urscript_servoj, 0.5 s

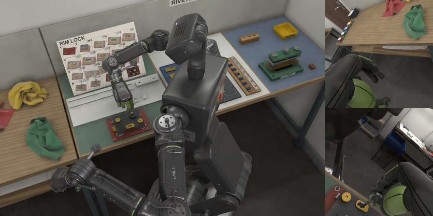R joints 68 27 -76 97 116 -82 -73, 334 -8 970, -15 9 -98, -73 66 17, 0, tips 15 40 123, 23 51 125, 6 51 125, -10 43 56, -22 42 51. L joints 87 119 -74 123 95 -63 6, 300 485 1101, 0 -1 -100, -100 0 0, 36, tips 15 -21 125, 24 -72 126, 6 -72 126, -10 -40 66, -22 -39 60. Torso joints 470. Base. Camera -233 861 2169, 27 -59 -76, -92 -39 -2
servoj([1.1919, 0.4724, -1.3352, 1.6850, 2.0271, -1.4230, -1.2674]) # right
rq_move(255) # right
set_thumb([0.015, 0.040, 0.123]) # right
set_index([0.023, 0.051, 0.125]) # right
set_middle([0.006, 0.051, 0.125]) # right
set_ring([-0.010, 0.043, 0.056]) # right
set_little([-0.022, 0.042, 0.051]) # right
servoj([1.5155, 2.0693, -1.2873, 2.1472, 1.6640, -1.1056, 0.1051]) # left
rq_move(158) # left
set_thumb([0.015, -0.021, 0.125]) # left
set_index([0.024, -0.072, 0.126]) # left
set_middle([0.006, -0.072, 0.126]) # left
set_ring([-0.010, -0.040, 0.066]) # left
set_little([-0.022, -0.039, 0.060]) # left
set_torso([0.470])
set_base([0.000, 0.000, 0.0000])

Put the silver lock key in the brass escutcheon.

servoj([1.1369, 0.3856, -1.3662, 1.6089, 1.9668, -1.3779, -1.2918]) # right
rq_move(253) # right
set_thumb([0.016, 0.053, 0.119]) # right
set_index([0.021, 0.045, 0.122]) # right
set_middle([0.005, 0.045, 0.121]) # right
set_ring([-0.011, 0.043, 0.055]) # right
servoj([1.5160, 2.0696, -1.2862, 2.1496, 1.6637, -1.1062, 0.1071]) # left
set_ring([-0.010, -0.040, 0.065]) # left
set_little([-0.021, -0.039, 0.059]) # left
set_base([0.000, 0.000, -0.0001])
